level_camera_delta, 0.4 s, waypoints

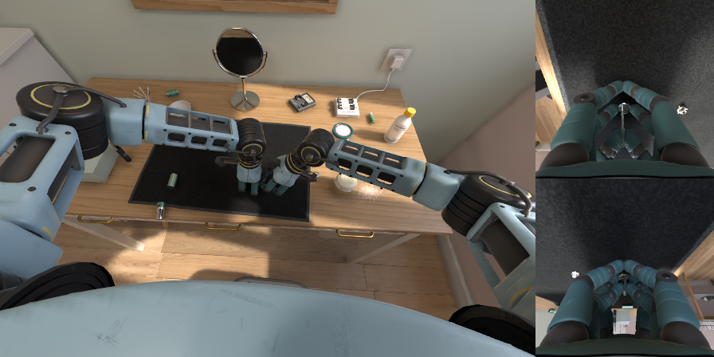R 1 582 312, -49 87 5, -10 0 -99, 0, tips 19 -7 131, 19 6 130, -19 8 131, -19 -8 131. L -55 598 320, -7 100 0, 10 0 100, 0, tips 19 4 132, 19 -8 133, -19 -16 131, -19 16 131. Base. Head 6 60. Camera 618, 0 87 49, 100 0 0

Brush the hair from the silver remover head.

R504500500t500502499i500497499m500496499r500505499 L501500500t500492497i500510496m500506498r500493498 B500500500
